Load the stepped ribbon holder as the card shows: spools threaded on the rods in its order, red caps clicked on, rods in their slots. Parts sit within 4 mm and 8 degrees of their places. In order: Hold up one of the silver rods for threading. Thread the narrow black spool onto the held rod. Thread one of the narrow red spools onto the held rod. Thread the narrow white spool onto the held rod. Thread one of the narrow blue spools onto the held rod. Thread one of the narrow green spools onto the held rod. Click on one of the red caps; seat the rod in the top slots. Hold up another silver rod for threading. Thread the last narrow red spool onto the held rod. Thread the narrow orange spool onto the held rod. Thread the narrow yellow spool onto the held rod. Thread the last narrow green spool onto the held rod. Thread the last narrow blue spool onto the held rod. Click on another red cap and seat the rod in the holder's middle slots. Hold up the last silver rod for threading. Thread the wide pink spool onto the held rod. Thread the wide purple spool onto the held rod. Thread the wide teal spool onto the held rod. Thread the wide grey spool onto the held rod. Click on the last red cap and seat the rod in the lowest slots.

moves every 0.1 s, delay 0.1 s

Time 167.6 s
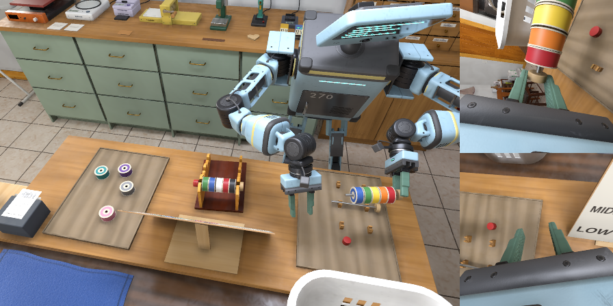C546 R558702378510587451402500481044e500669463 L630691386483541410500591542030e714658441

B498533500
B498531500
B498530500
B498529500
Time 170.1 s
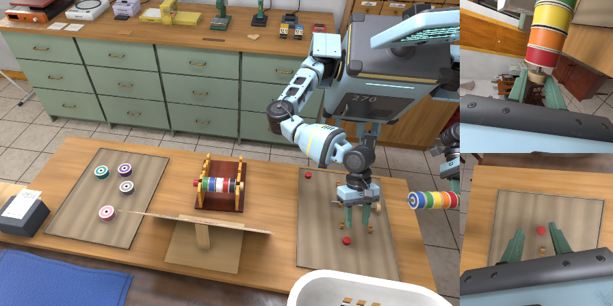C546 R599712374510587451402500481044e544674459 L672691382483541410500591542030e758658437

R500528499
R500515500
hold
hold
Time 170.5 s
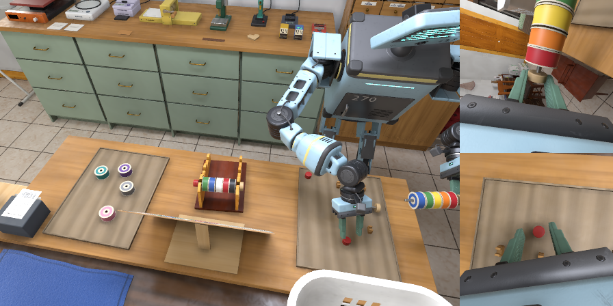C546 R599725373510587451402501480044e545680460 L672691382483541410500591542030e758658437

hold
hold
R500507500
R500515499
R501519499
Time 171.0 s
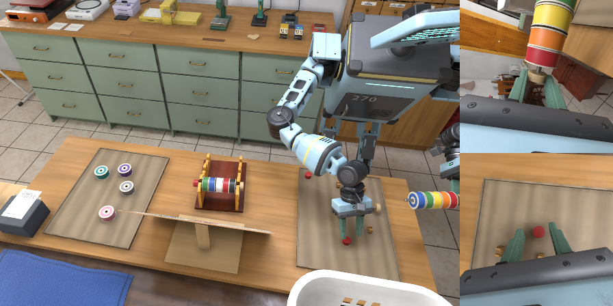C546 R599726373510587451402501481044e545681461 L672691382483541410500591542030e758658437

R500518500
R499516500
R500513500
R501507500
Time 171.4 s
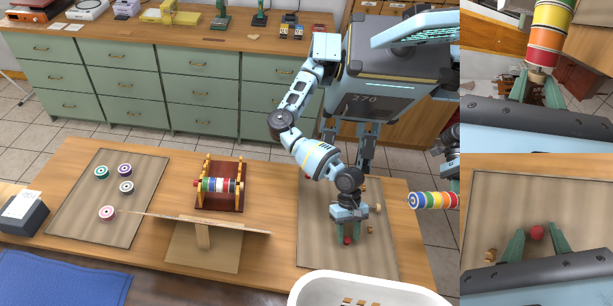C546 R599734373510587451402501481044e546685461 L672691382483541410500591542030e758658437

R500502500
hold
hold
R500500500500500500460
R500500500500500500460
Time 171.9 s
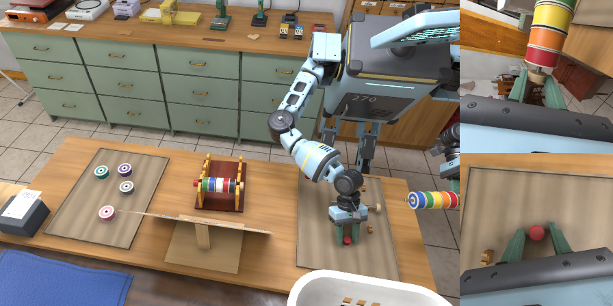C546 R599736373510587451402501480043e546685461 L672691382483541410500591542030e758658437

R500500500500500500463
hold
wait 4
R500488501
R501475501501501498500
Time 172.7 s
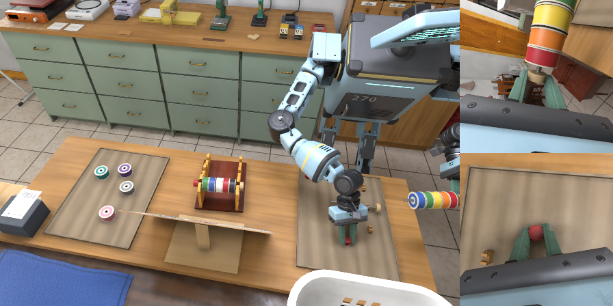C546 R599736373510587451402501480024e546685461 L672691382483541410500591542030e758658437

R503465504504504492500
R506463508507507484500
R509467511509509478500e490492505
R511473513510510474500
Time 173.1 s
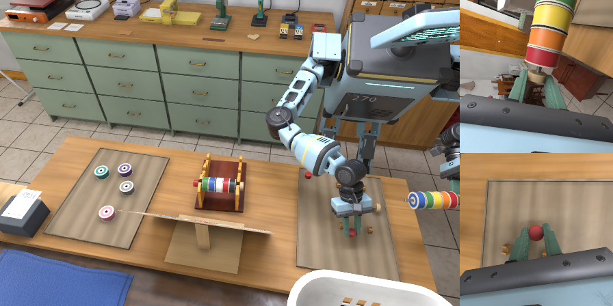C546 R601722375518587455402514487024e544681461 L672691382483541410500591542030e758658437

R511475513511511472500
R511475513512511472500
R510474512511511473500
R510473512511511473500
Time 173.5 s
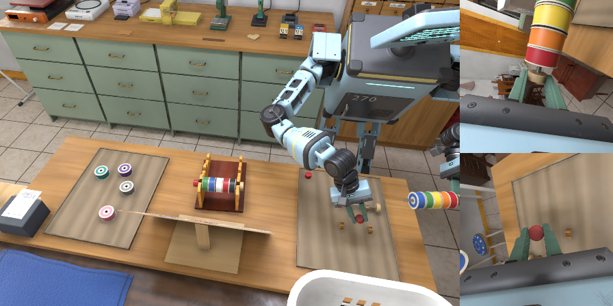C546 R605710381546581465415552508024e540682465 L672691382483541410500591542030e758658437

R510473512511511472500
R510473512511511472500 L498499500
R510473511511511473500 L490499501
R509472510511511473500 L482499501
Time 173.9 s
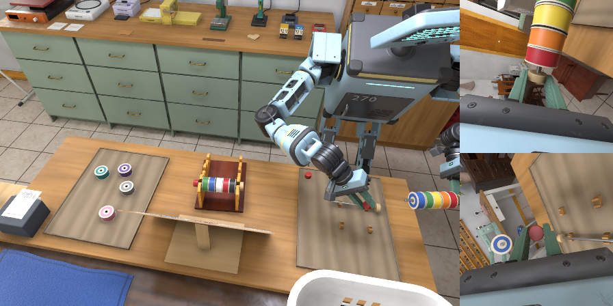C546 R610699386570563467445577532024e536686470 L672691382483541410500591542030e758658437

R508472510511511473500 L478500501
R507474510510510475500 L478500501
R506479508508508480500 L480500501
R504485505505506485500 L484499500500501501500
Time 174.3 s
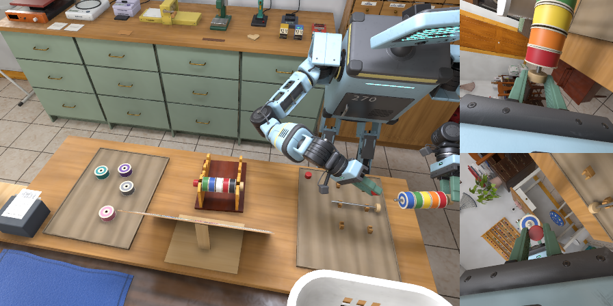C546 R613686390585538463485584552024e533692475 L663691383483541410500591542030e749658432

R502492503503503492500 L491499500
hold
hold
hold
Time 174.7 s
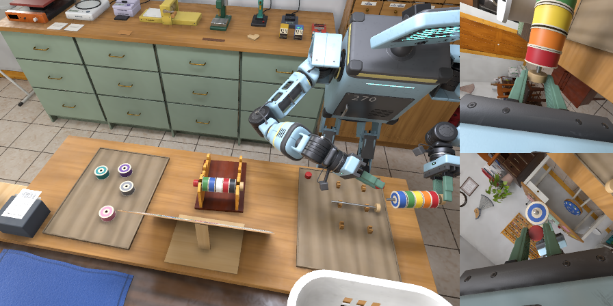C546 R614682392587529460499582558024e532694478 L658690383482541411500591542030e745659431

R500507490 L499499499
R500513481 L498498499
R500515480 L498499499
R500512484
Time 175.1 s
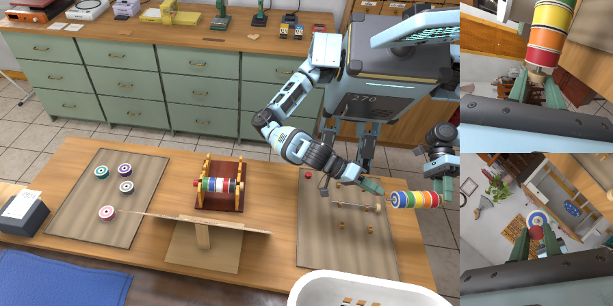C546 R614686387587529461499582558024e535695476 L658690382482541411500591542030e745659430

R500507491
hold
hold
hold
L499499500
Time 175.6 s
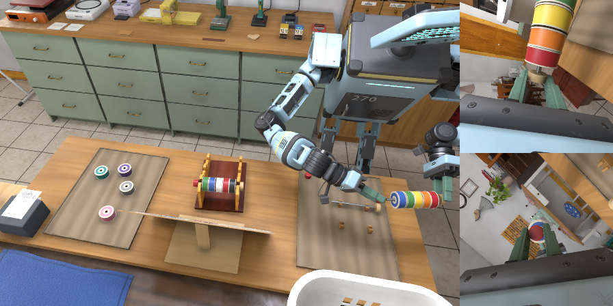C546 R614688383587529460499582558024e537696473 L658690382482541411500591542030e745659430

L498498501
L497498501
L496499501
L495500500
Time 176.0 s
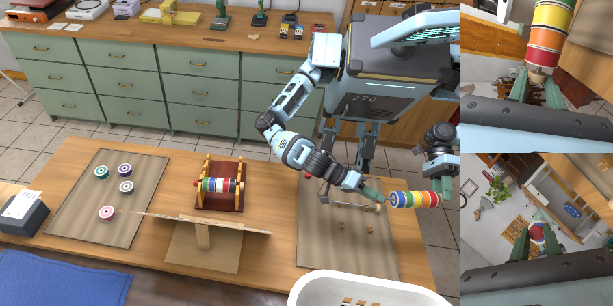C546 R614688383587529460499582558024e537696473 L657690382482541411500591542030e744658430

L495500500
L496499500
L496499500e497496499
R500500500 L497499500
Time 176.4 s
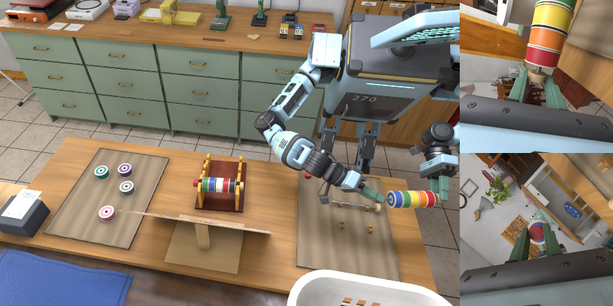C546 R614688383587529460499582558024e537696473 L655690382482541411500591542030e742659429

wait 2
L500500500
hold
L498500500
L496499500
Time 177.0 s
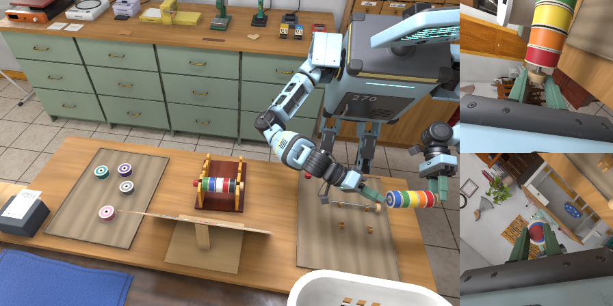C546 R614689383587529460499582558024e537696474 L654690382482541411500591542030e741658429

L495499500
L494499501
L493500501
L492500501
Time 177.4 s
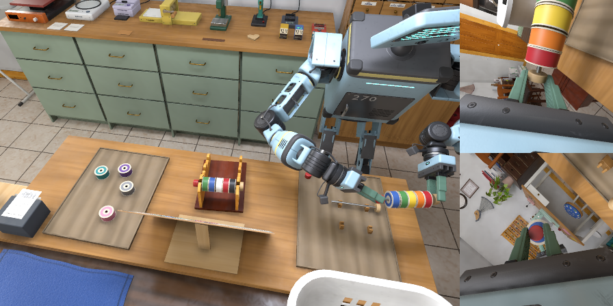C546 R614688383587529460499582558024e537696474 L653690382482541411500591542030e739658429

L491499501
L490499501
L488499501
L487499502
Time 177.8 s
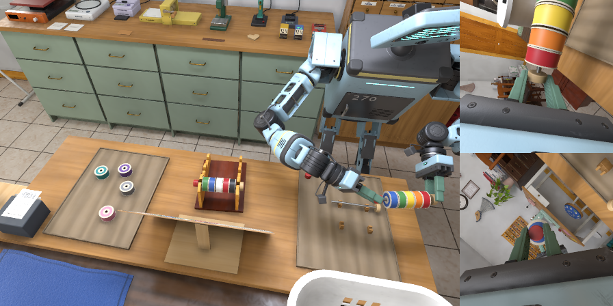C546 R612688383587529459499582558024e537695474 L652690382484541410499591542030e737658428

L486499503
R500500500500500500500 L500500500500500501500
L502499501500502501500
R502500499
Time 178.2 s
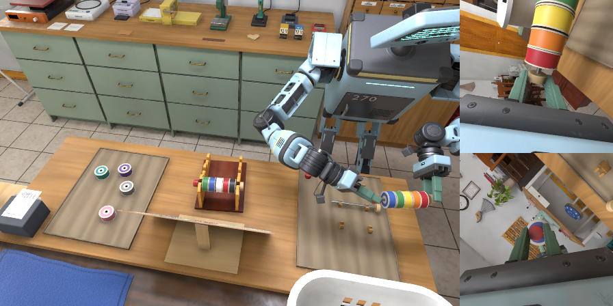C546 R611688383586529459500582558024e536695475 L650690382484541410499591542030e736658427

hold
hold
hold
L500500501500501500500
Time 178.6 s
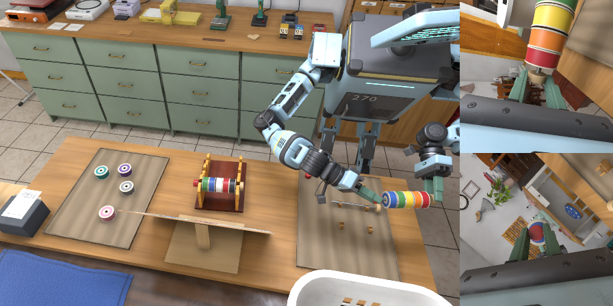C546 R612688383587529459500582558024e537695474 L651690382483541410499591542030e737658428

L502500502
L504500502500501500500
L506500501
L507500500
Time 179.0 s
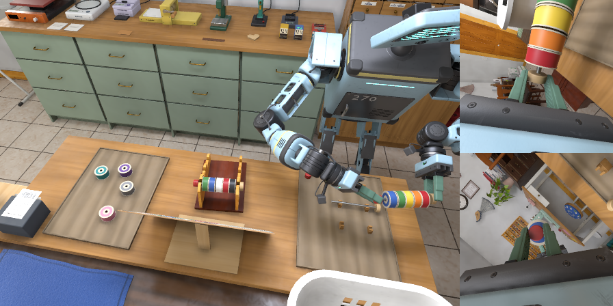C546 R612688383587529460499582558024e537695474 L651690382482541411499591542030e738658428

R499500500500500500500 L499500500
hold
L499500500500500500500
hold
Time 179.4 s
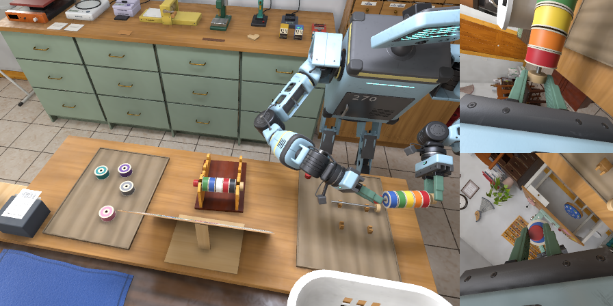C546 R612689383587529460499582558024e537695474 L651690383482541411499591542030e738658428

hold
hold
R500500500500500500520
hold
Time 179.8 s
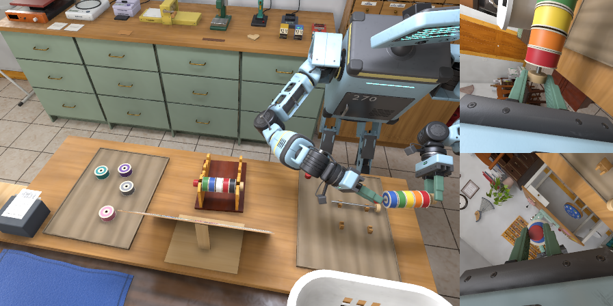C546 R612689383587529460499582558024e537695474 L651690382481541411499591542030e738658428

R500499500
hold
L499499500
hold
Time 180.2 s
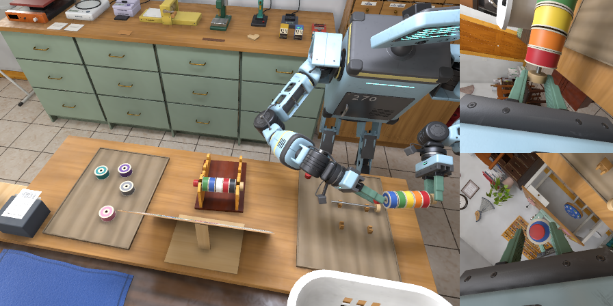C546 R612688383587529460499582558044e537695474 L651690382482541411500591542030e738658428

hold
hold
R489497506 L507499503
R477494512499499502518 L512500508501502501500
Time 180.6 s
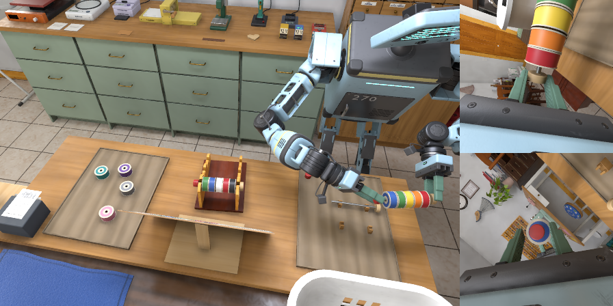C546 R612688383587529460499582558044e537695474 L651690382482541411500591542030e738658428

R466494518497497508500 L507500517502503501500
R460497522494494515500 L497500525502503500500
R456502523491491521500 L488500530502503500500
R457507523490489525500 L483500532502503501500
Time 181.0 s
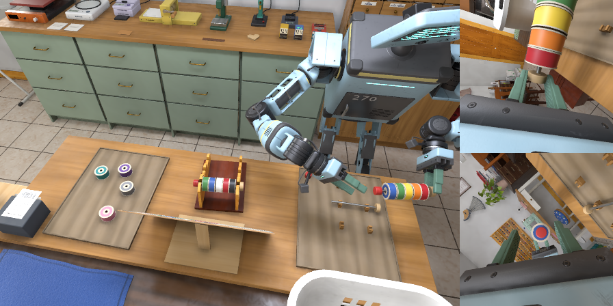C546 R596687391584540462483584551062e528691481 L653690391478544413501590544030e742658429

R458508522490488528500 L483500531502502501500e480497494
R459507522490488528500 L484501529502502500500
R458507522489488528500 L486500526502503500500
R457508521489488528500 L488500523
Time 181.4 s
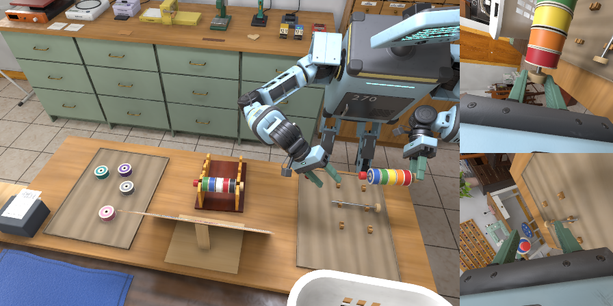C546 R577690401568565467442576530062e520683487 L646690404475546415503588547030e734658427

R457507521489489528500 L490500518501502501500
R456506521490489528500 L492500514
R456505520490488528500 L496500508
R456505520489488528500
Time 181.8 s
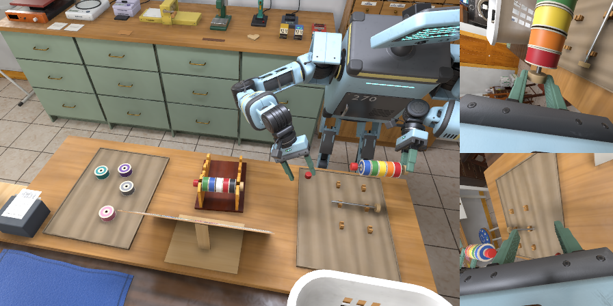C546 R558693409542583463412548506062e513676497 L642690411472547416504588548030e728658426

R457504519489489527500
R460503518490490525500 L500499500
R468502514492492520500
R477502510495494515500
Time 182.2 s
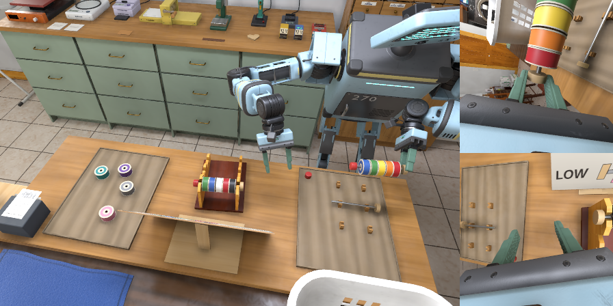C546 R540695417516587454402510486062e508671511 L642690411472547416504588548030e727659425

R488501505497497508500
hold
hold
hold
hold
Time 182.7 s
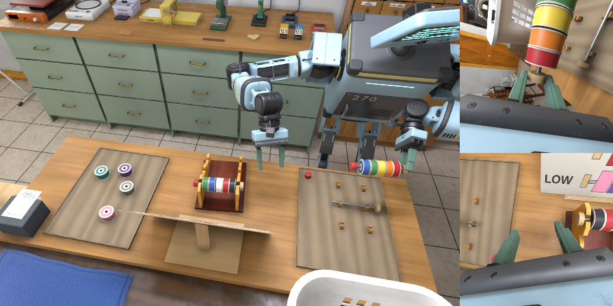C546 R535695419509586450402500482062e507668517 L642690411472547416504588548030e727659425

B500498500
B500495500
B500492500
B500489500
B500487500
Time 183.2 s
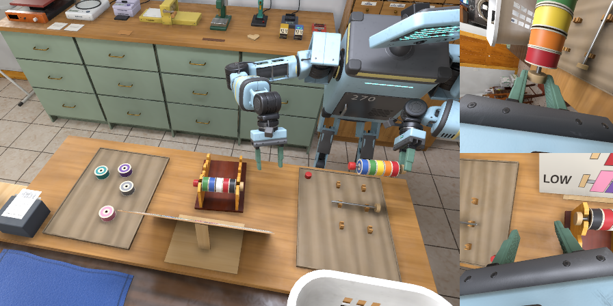C546 R534695419509586451402500482062e505668517 L640690412472547416504588548030e725659426

B500485500
B501483501
B501480501
B500478500
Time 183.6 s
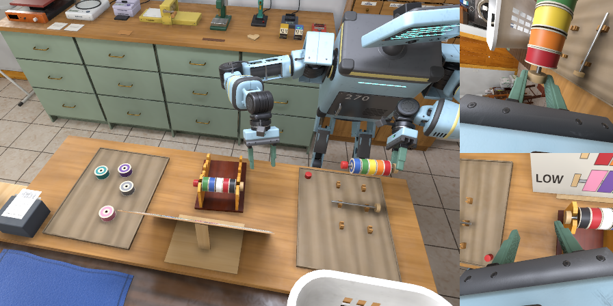C546 R527695420509586450402500482062e499668518 L634690413472547416504588548030e719659427

B500476500
B500474500
B501472501
B501471501
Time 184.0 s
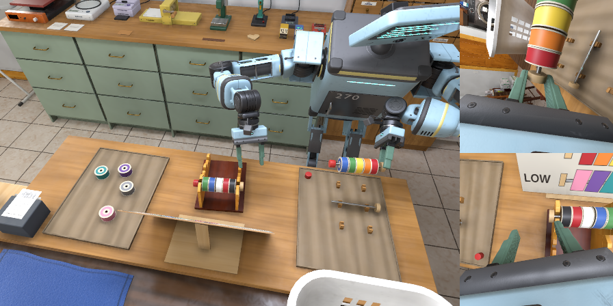C546 R517695422509586451402500482062e488668520 L623690414473547416504588548030e709659428

B500469501
B500467500
B501465500
B501464500
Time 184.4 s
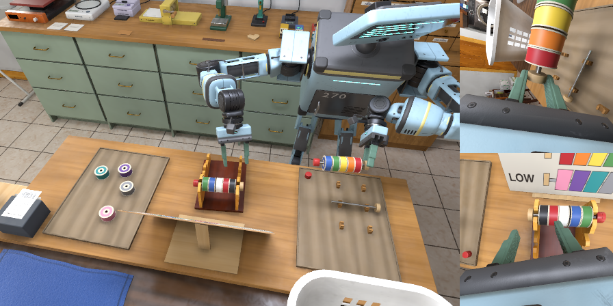C546 R504695423509586451402500481062e475668521 L610690416473547416504588548030e695659430

B501463501
B500463501
B500462501
B501461501
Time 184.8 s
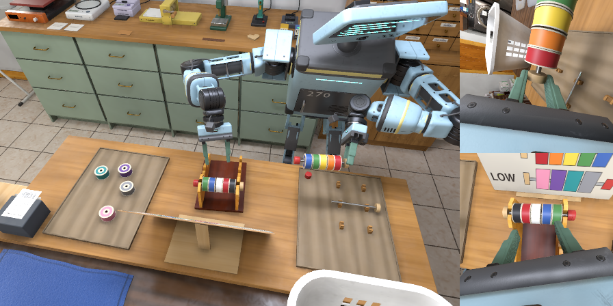C546 R488695425509586451402500481062e459668523 L594690418473547416504588548030e680659433

B501461501
B501460500
B500460500
B500460501
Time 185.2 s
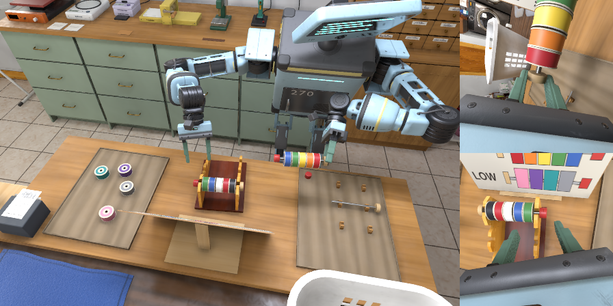C546 R471695427510586451402500481062e442668525 L577690420473547416504588548030e663659435

B501461501
B501461501
B501462500
B500462500
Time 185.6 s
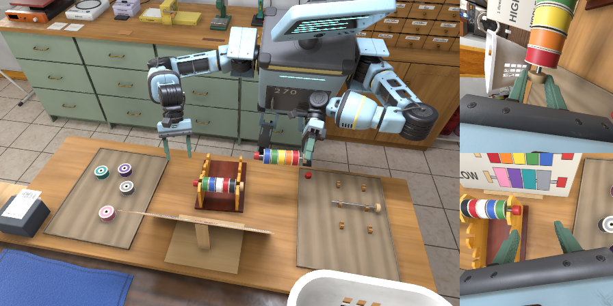C546 R454695429510586451402500481062e425668527 L560690423473547416503588548030e646659438

B500463501
B501464501
B501466500
B500467500
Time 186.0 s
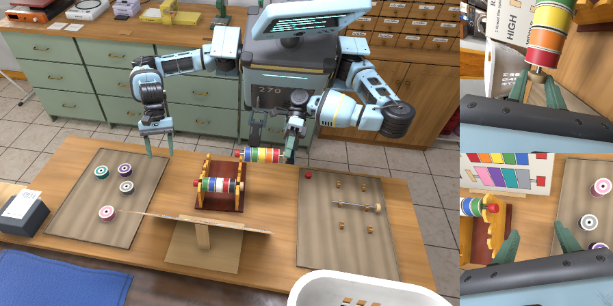C546 R438695432510586451402500481062e409668529 L544690425473547416503588548030e630659440

B500468501
B501470501
B501472500
B500474500
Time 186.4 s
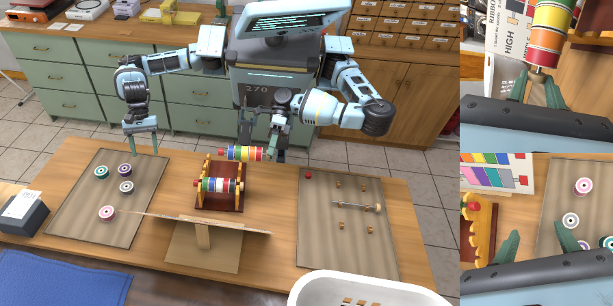C546 R424695433510586451402500480062e395668531 L531690427474547416503588548030e616659442

B500476501
B500478501
B500479500
B501482500
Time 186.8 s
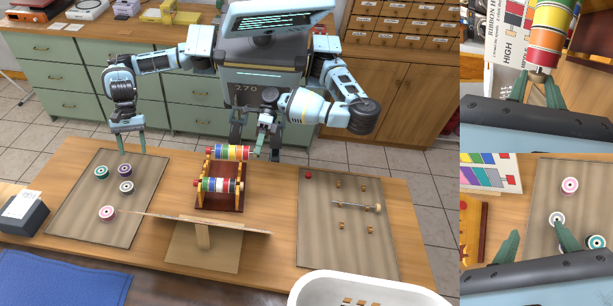C546 R414695435510586451402500480062e384668532 L520690429474547416503588548030e605659444

B501485500
B500487500
B500489500
B500492500
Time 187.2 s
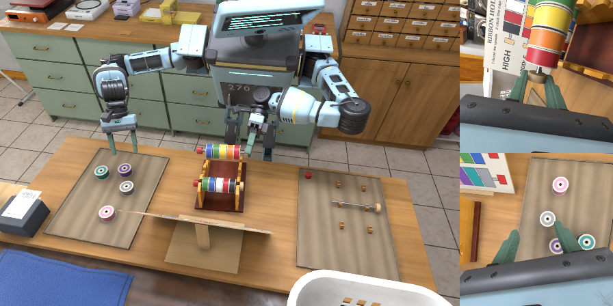C546 R407695435510586451402500480062e377668533 L513690429474547416503588548030e598659445

B500495500
B500497500
hold
hold
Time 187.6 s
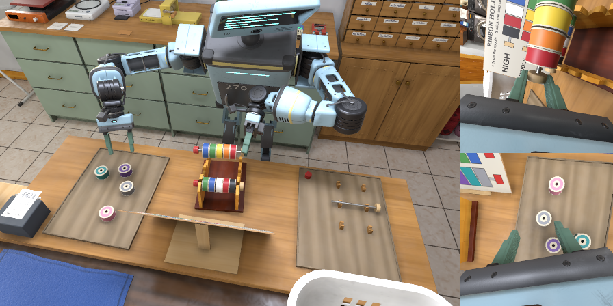C546 R404695436510586451402500480062e374668533 L511690430474547416503588548030e596659445

hold
L501510501e500498500
L502521501500501501500e499498501
L502529501e502507500
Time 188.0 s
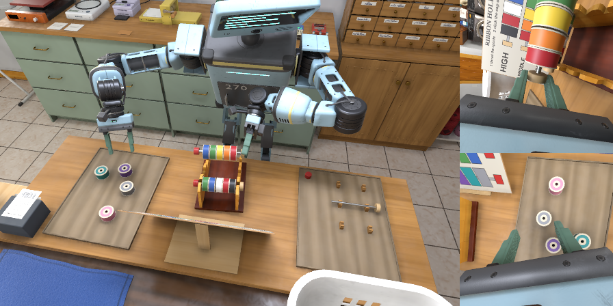C546 R404695436510586451402500480062e374668534 L511693430473547416503588548030e596658445

L503533501500501501500e503515500
L502530501500501500500
L502523501500501500500e500507500
L501512501
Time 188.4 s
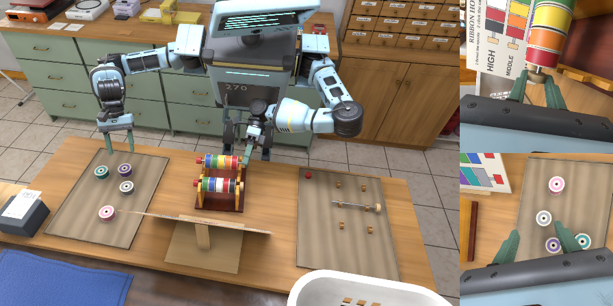C546 R404695436510586451402500480062e374668534 L512706430472547416504588548030e596663445

hold
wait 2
L499501500
L499503500e497495499
L499505501e494492499
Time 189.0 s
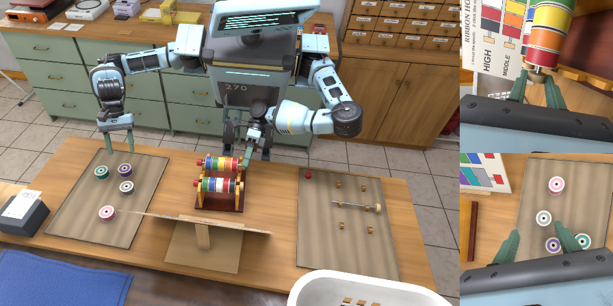C546 R404695436510586451402500480062e374668534 L512709430472547416504588548030e596663445

L499504501500500501500e495491499
L500505500e496491499
L500506500e496492499
L500505500e496492499
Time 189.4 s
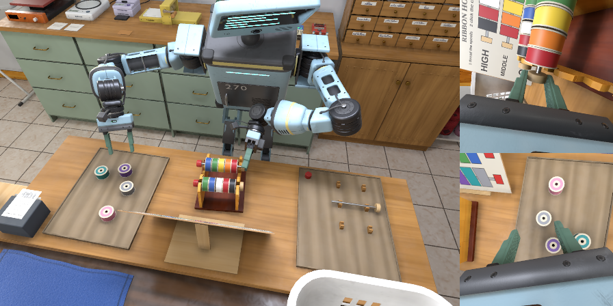C546 R404695436510586451402500480062e374668534 L512711431471547416504588548030e593660445

L500505500e496492499
L500505500e496493499
L499504500e493494500
L500506501e495493499
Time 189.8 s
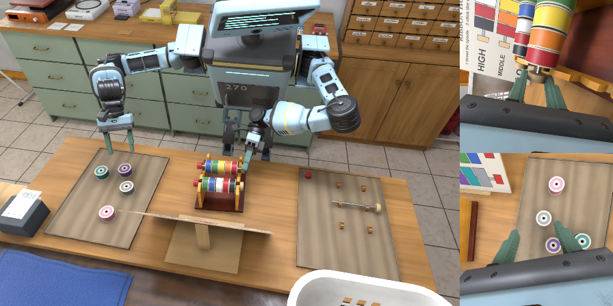C546 R404695436510586451402500480062e374668533 L512713430471547416503588548030e591656444

L500505501e493494500
L500505500e493493500
L500505500e493493500
L500505500e493493500
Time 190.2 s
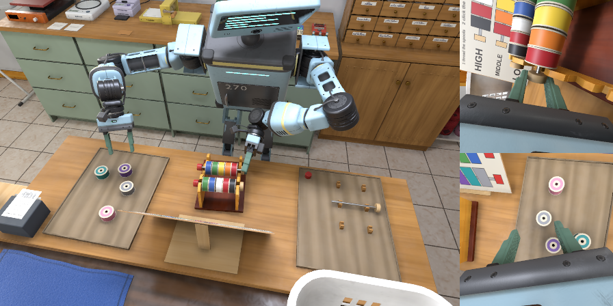C546 R404695436510586451402500480062e374668534 L512716431471547416503588548030e588654444

L500505500e494495500
L500505500e494495500
L500506500e493494500
L500505501e493493500
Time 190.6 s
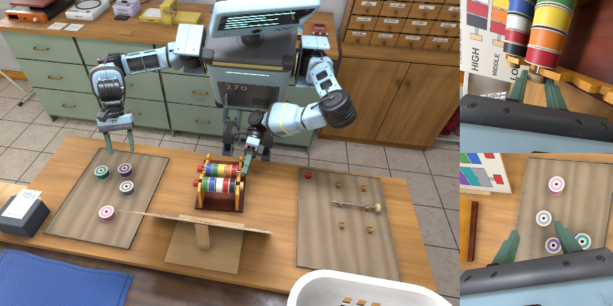C546 R404695436510586451402500480062e374668533 L512718430471547416503588548030e585651444

L500505501e494495500
L500506500e494496500
L500505500e494495500
L500505500e494496500
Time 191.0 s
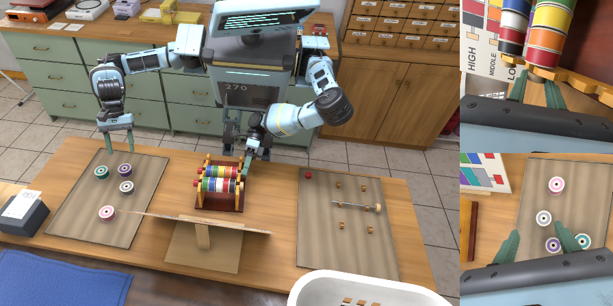C546 R404695436510586451402500480062e374668534 L512721431471547417503588548030e581649444

L500500500500500500500e501501500
hold
L500500500501500500500
hold
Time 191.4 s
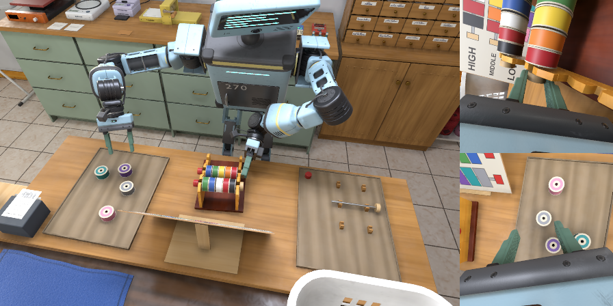C546 R404695436510586451402500480062e374668534 L512721430471547416503588548030e580649445

hold
hold
L500500500500500500516
hold
hold
